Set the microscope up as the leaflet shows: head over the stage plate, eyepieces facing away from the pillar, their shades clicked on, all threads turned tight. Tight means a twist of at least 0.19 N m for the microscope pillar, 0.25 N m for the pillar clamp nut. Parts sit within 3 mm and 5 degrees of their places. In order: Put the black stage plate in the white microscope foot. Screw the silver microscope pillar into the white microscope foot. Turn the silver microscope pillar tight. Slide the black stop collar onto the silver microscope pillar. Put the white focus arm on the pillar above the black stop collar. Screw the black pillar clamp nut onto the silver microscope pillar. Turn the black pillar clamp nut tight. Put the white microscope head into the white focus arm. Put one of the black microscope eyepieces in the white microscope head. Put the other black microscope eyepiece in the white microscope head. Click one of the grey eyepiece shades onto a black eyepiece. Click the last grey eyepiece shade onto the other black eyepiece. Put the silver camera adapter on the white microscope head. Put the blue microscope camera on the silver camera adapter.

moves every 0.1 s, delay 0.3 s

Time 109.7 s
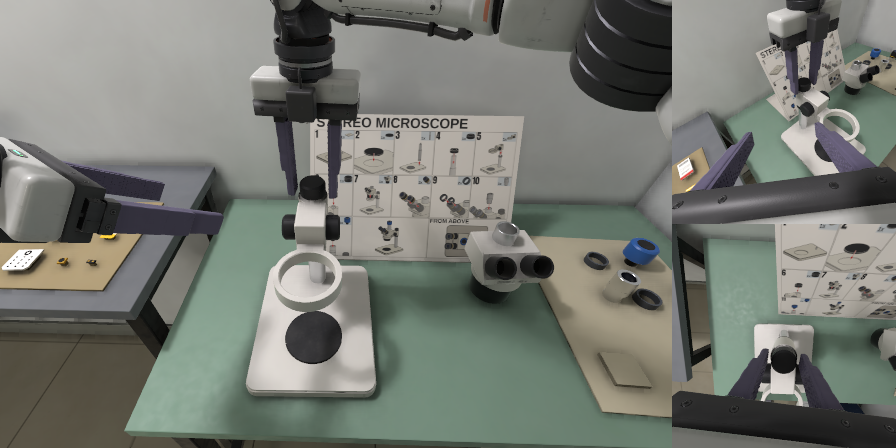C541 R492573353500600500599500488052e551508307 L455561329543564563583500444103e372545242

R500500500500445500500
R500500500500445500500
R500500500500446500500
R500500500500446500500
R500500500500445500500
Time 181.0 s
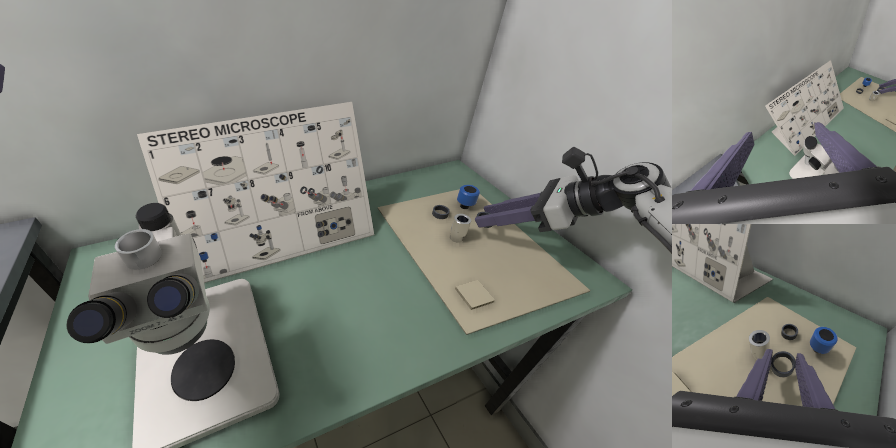C541 R583615391442565549564499577039e614569283 L415521326519565574597500476103e369531235

R466458488504492499500
R463463484505490499500
R462465482507489498500
R460468479507488498500
R459470476507487498500
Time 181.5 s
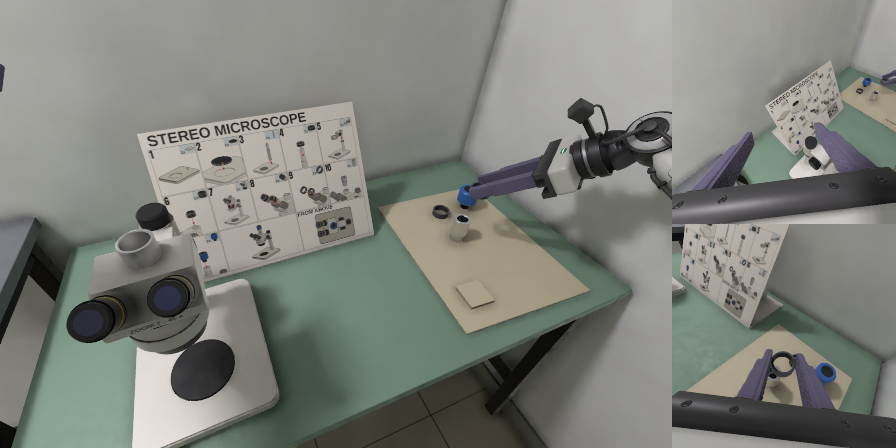C541 R571592387439564547557495582039e618564282 L415521326519565574597500476103e369531235

R459473474506487499500
R460474472506488499500
R459476470507488498500
R459478469507488498500
R459480468507487498500
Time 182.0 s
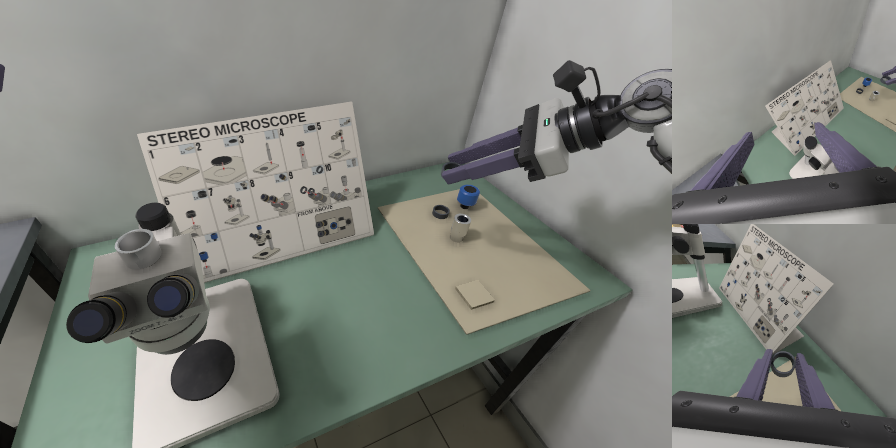C541 R549575375432561541538482591039e619562282 L415521326519565574597500476103e369531235

R460481467507487498500
R460482465506488498500
R460483465506488498500
R461485464507488498500
R461486463507487498500
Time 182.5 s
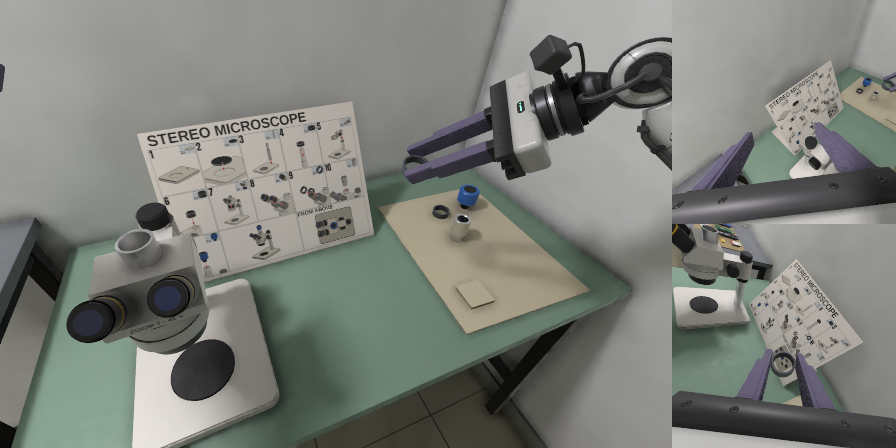C541 R527563358426559533516468593039e617561284 L415521326519565574597500476103e369531235

R461487462506487498500
R462488462506488498500
R463489461507488498500
R463490460507488498500
R462491460507488498500
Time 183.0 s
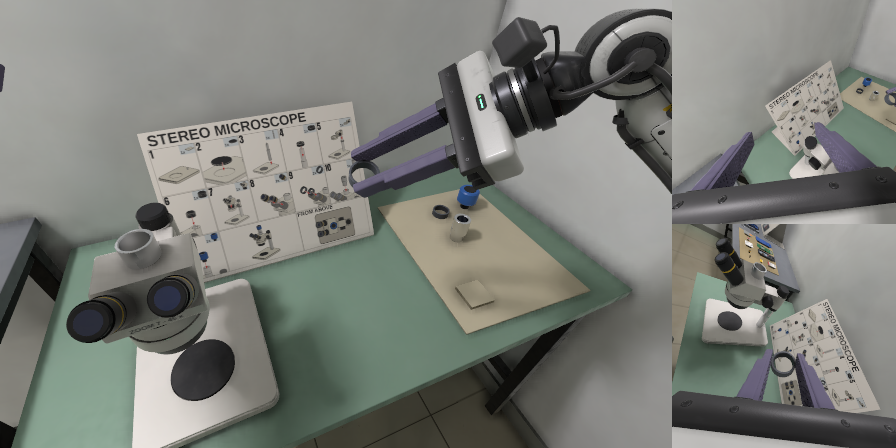C541 R505555338422559523493456589039e610560292 L415521326519565574597500476103e369531235

R463492460507488498500
R463494459506488498500
R464495459506488498500
R464496459507487498500
R464497459507487498500
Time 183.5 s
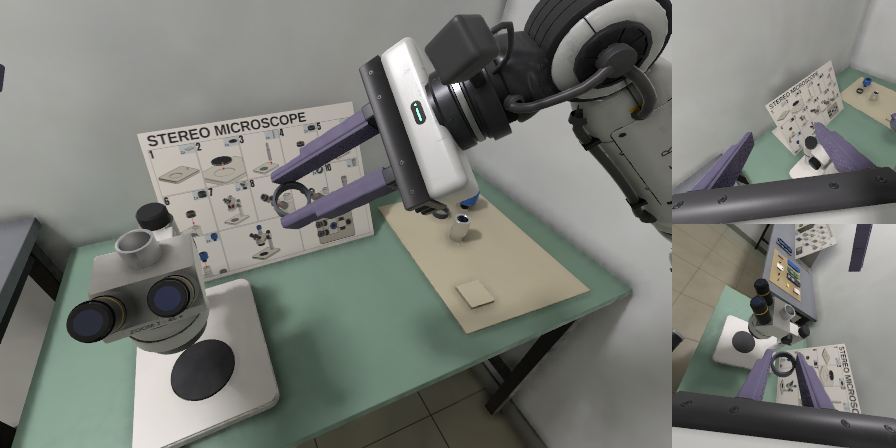C541 R487550318421559515474446580039e596557302 L415521326519565574597500476103e369531235

R464499459506488498500
R464501459506488499500
R464505462507489499500
R466508468506490499500e457496502
R475510481504492499500
